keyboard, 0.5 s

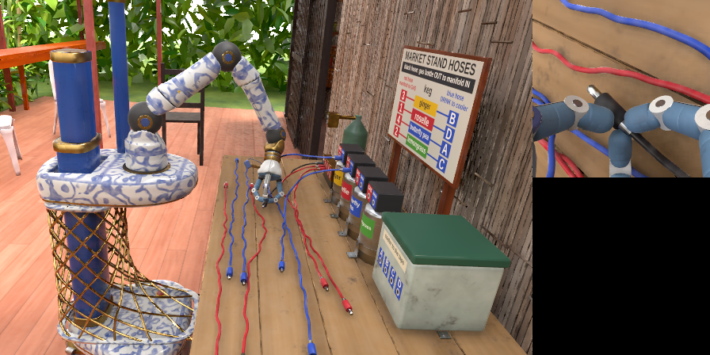R 41 578 1275, -9 80 -60, 13 60 79, 10, tips 0 -15 131, 11 5 132, -11 5 132. Base. Camera 606, 3 36 93, 100 -7 0

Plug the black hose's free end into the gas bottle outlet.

> d15 r89 w47 q17 x10 thumb 0 2 0 index -5 -3 -3 middle 4 -2 -3
